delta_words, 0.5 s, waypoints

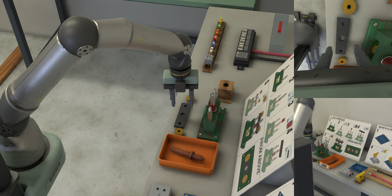R 36 1062 1046, 2 99 -11, 99 -3 -11, 49. Base. Camera 1132, -5 70 71, 100 8 0

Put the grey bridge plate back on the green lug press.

R down 14 away 2 tipaway 6 cw 10 close 1 B500500500
